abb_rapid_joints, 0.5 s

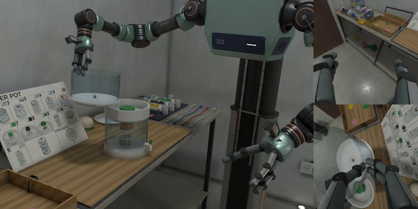R joints 15 65 92 84 -86 93, 518 -469 365, 31 33 -89, 7 -94 -33, 0, tips 0 -7 145, 12 7 146, -12 8 146. L joints -4 34 101 64 -45 51, 565 294 232, 71 -44 -55, -54 -84 -2, 126, tips 0 75 145, 12 -74 147, -12 -74 147. Torso joints 839. Base. Camera 1259 621 597, -72 -65 -27, -68 73 5
T_ROB_R: MoveAbsJ [15.1,64.6,91.7,83.9,-86.1,92.6], vmax, fine, tool0;
T_ROB_R: g_MoveTo 0.0;
T_ROB_R: Set_thumb [0.0,-6.7,145.2];
T_ROB_R: Set_index [11.5,7.4,146.1];
T_ROB_R: Set_middle [-11.5,7.8,145.7];
T_ROB_L: MoveAbsJ [-4.3,33.6,101.2,64.2,-45.1,51.3], vmax, fine, tool0;
T_ROB_L: g_MoveTo 126.1;
T_ROB_L: Set_thumb [0.0,75.1,145.4];
T_ROB_L: Set_index [11.5,-74.1,146.5];
T_ROB_L: Set_middle [-11.5,-74.1,146.5];
Set_torso [838.8];
Set_base [0.0,0.0,0.0];

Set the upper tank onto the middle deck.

T_ROB_R: MoveAbsJ [14.9,65.1,91.7,84.7,-85.8,92.6], vmax, fine, tool0;
T_ROB_R: Set_thumb [0.0,27.7,119.8];
T_ROB_R: Set_index [11.5,-19.5,130.0];
T_ROB_R: Set_middle [-11.5,-18.3,130.8];
T_ROB_L: MoveAbsJ [-4.6,33.8,101.4,64.4,-44.9,51.3], vmax, fine, tool0;
Set_base [-73.6,-18.1,-0.2];
